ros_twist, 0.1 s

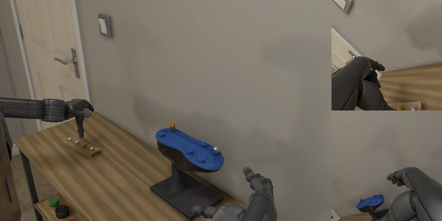R 461 -98 356, -21 95 -22, 93 27 25, 96, tips 15 -12 123, 21 106 124, 4 106 125, -13 107 122, -28 104 102. L 242 691 156, 20 39 -90, -44 -79 -44, 72, tips 15 12 123, 16 -106 124, 7 -44 74, -10 -40 66, -22 -39 60. Base. Camera 246 -622 785, 20 88 -43, 97 -24 -6

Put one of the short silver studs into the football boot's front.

right_twist: {linear: {x: 0.000, y: 0.000, z: 0.000}, angular: {x: 0.00, y: 0.00, z: 0.00}}
right_gripper: {position: 0.096}
right_thumb: {thumb_x: 0.000, thumb_y: 0.000, thumb_z: 0.000}
right_index: {index_x: 0.000, index_y: 0.000, index_z: 0.000}
right_middle: {middle_x: 0.000, middle_y: 0.000, middle_z: 0.000}
right_ring: {ring_x: 0.000, ring_y: 0.000, ring_z: 0.000}
right_little: {little_x: 0.000, little_y: 0.000, little_z: 0.000}
left_twist: {linear: {x: -0.034, y: -0.010, z: -0.049}, angular: {x: -0.15, y: 0.02, z: 0.20}}
left_gripper: {position: 0.072}
left_thumb: {thumb_x: 0.000, thumb_y: 0.000, thumb_z: 0.000}
left_index: {index_x: 0.000, index_y: 0.000, index_z: 0.000}
left_middle: {middle_x: 0.000, middle_y: 0.000, middle_z: 0.000}
left_ring: {ring_x: 0.000, ring_y: 0.000, ring_z: 0.000}
left_little: {little_x: 0.000, little_y: 0.000, little_z: 0.000}
cmd_vel: {linear: {x: 0.000, y: 0.000}, angular: {z: 0.00}}
